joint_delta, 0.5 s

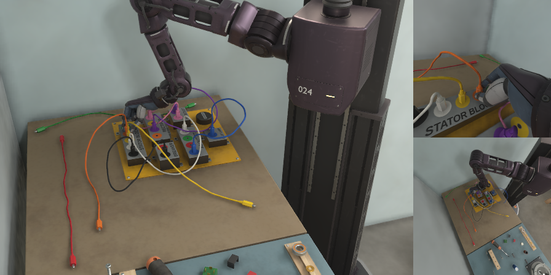R joints 148 69 117 127 -24 -75 -138, 203 -518 39, 59 -10 -80, -1 -99 12, 0, tips 12 31 104, 14 48 106, 5 38 52, -8 36 47, -18 35 42. Torso joints 642. Base. Camera 1192 296 829, -73 -41 -55, -48 88 -1

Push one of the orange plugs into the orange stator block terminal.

R476502468448365522534500t502531483i507463477m500500500r499500500l500499501 B500500500
